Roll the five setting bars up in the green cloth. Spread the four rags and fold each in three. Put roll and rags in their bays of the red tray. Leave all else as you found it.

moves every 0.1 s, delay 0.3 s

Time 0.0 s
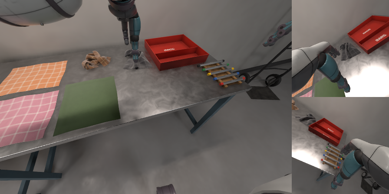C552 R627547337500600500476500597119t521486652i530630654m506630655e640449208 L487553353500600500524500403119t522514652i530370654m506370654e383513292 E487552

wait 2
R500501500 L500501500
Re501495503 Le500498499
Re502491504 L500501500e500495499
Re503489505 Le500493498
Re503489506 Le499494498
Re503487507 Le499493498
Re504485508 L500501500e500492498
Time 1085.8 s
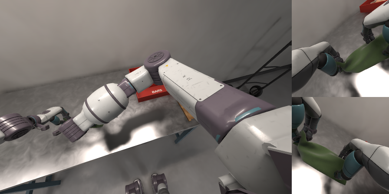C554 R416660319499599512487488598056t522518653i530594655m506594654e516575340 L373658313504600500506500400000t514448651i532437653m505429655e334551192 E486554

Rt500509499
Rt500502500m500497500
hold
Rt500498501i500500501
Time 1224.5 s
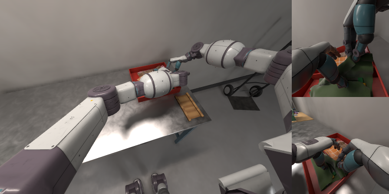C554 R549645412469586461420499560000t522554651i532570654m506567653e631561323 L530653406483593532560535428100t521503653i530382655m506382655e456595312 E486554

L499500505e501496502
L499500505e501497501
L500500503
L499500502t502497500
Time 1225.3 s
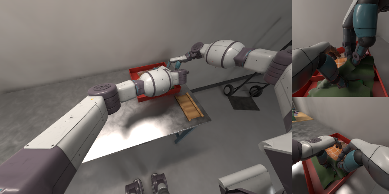C554 R549645412469586460420499560000t522554651i532570654m506567653e631561323 L529653408483593531560535428101t521503653i530382655m506382655e457594312 E486554

L500498500
L500495498
R500499500 L499493497t500499500
R500498500 L499493496t499501500
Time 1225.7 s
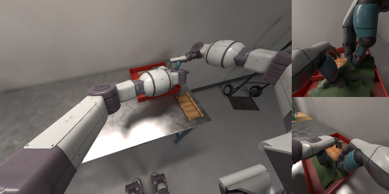C554 R549645412469586460420499560000t522554651i532570654m506567653e631561323 L529653408483593532560535428099t522502653i530382655m506382655e457594312 E486554

L497494494
R500498500 L495495491500501500500t499502500
R500498499 L493496489500502499500
R500497498 L491497487499502499500
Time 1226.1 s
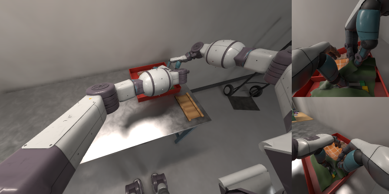C554 R549645411469586460420499560000t522554651i532570654m506567653e631561323 L528651407483593532560535429098t522500653i530382655m506382655e455593312 E486554

R501497497 L489497486499503500500
R501497496 L490497485499503500500e478499499
R502497494 L489498487499503500500e479498499
R502496493 L490499489499502499500e482500498
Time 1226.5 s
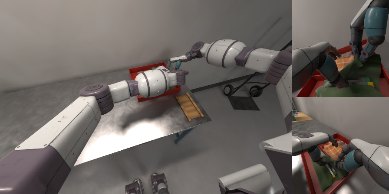C554 R549644411469586460420499560000t522554651i532570654m506567653e631561323 L525649402485593532559535427100t522503653i530382655m506382655e449594312 E486554

R502496493 L490501492499502499500
R501496493 L491501493498502499500
R501496492 L491501495498503500500
R502496492 L491502495
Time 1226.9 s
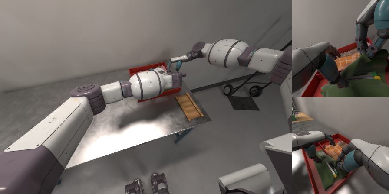C554 R550642409469587461420499560000t522554651i532570654m506567653e633560321 L521648397487594532556534424100t522503653i530382655m506382655e440594311 E486554

R502497493 L491502496499502499500
R501497494 L493502496498502499500
R501497496 L493501497
R501498497 L496500498499501499500
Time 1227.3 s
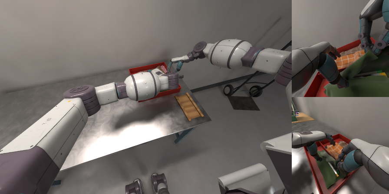C554 R550641406469587461420499560000t522554651i532570654m506567653e636558319 L518648395488594531554533422100t522503653i530382655m506382655e434595310 E486554

hold
L499500500
R500500500
hold
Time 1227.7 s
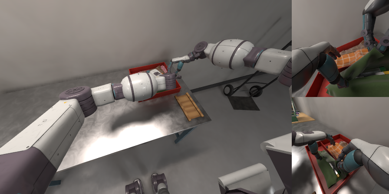C554 R550640404469586461420499560000t522554651i532570654m506567653e638558317 L515649393490595529552530420100t522503653i530382655m506382655e430595309 E486554

hold
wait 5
L499500499500501500500t500496500i500503500m500503500
L498500498499502500500t500492500i500507500m500507500
L496499497498502499500t500489500i500510500m500510500e491496500
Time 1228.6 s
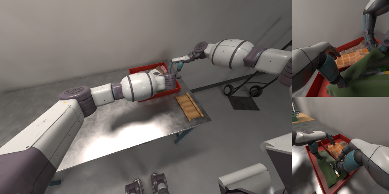C554 R550640404469586460420499560000t522554651i532570654m506567653e638558317 L515649393490595529552530420100t522503653i530382655m506382655e429596309 E486554

L495498496498502499500t500489500i500511500m500511500
L495498495498503499500t500489500i500511500m500511500
L495499494497504499500t499489500i500511500m500511500
L494499494496504498500t499490500i500511500m500511500
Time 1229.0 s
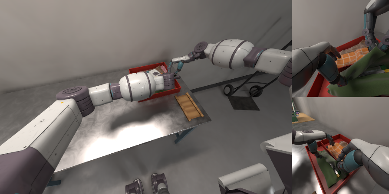C554 R550640404469586460420499560000t522554651i532570654m506567653e638558317 L514649392491596528551529419087t522496653i530389655m506388655e427595309 E486554

L494499494496504498500t500491500i500511500m500511500
L493499494497504498500t500491500i500505500m500506500
L493499494497504498500t500492500i500505500m500506500
L493498494496504498500t500498500i500503500m500504500
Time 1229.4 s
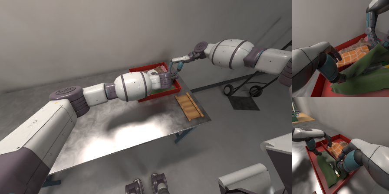C554 R550640404469586460420499560000t522554651i532570654m506567653e638558317 L512648390495597524547524415057t521481653i530404655m506403655e422594308 E486554

L493498494496504499500t500497500
L494498494497504498500t500495499i500505499m500503499
L494499494497504498500t500499500i500501500m500501500e487496497
L494500494496503498500e488495498
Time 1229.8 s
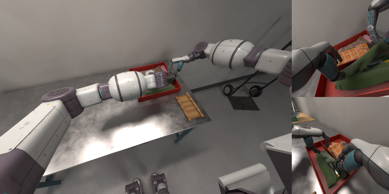C554 R550640404469586460420499560000t522554651i532570654m506567653e638558317 L509648387498598520542518411043t521474653i530411655m506411655e416594306 E486554

Re500496501 L495499495497503499500t500501500
L495499496497503499500
L496498497498503499500
L497498497498502499500
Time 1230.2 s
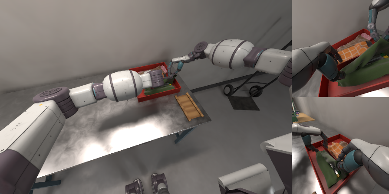C554 R550640404469586460420499560000t522554651i532570654m506567653e638558317 L507647385501599516538514409039t521472653i530413655m506412655e411592304 E486554

L497500497
hold
hold
hold
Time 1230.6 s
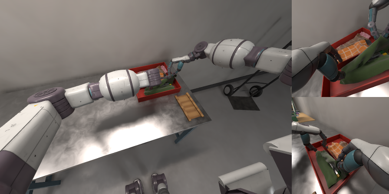C554 R550640404469586460420499560000t522554651i532570654m506567653e638557317 L506647383503599512535511407039t521472653i530412655m506412655e407591303 E486554

R501500497
R501500494
R501501491
R501501490
R502501488
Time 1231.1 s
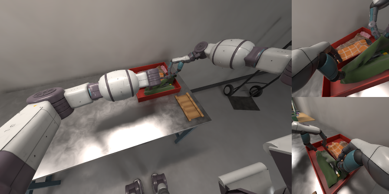C554 R551640403469586460420499560000t522554651i532570654m506567653e638557317 L505647382503599512535510407039t521472653i530412655m506412655e407591303 E486554

R502500488
R502501488
R501502488
R502503489
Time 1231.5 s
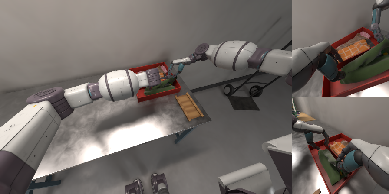C554 R551641398469586460420499560000t522554651i532570654m506567653e641556314 L505647382503599512535510407039t521472653i530412655m506412655e407591303 E486554

R502503489500499500500
R502504489
R501506489501499500500
R501506489501499499500
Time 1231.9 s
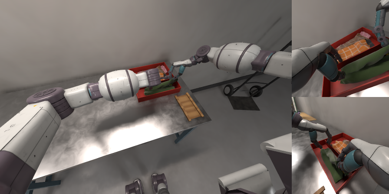C554 R552641394469587461420499560000t522554651i532570654m506567653e644556311 L505647382503599512535510407039t521472653i530412655m506412655e407591303 E486554

R502506489e504496496
R502506489501499500500
R501506490501499500500
R501507491500499499500
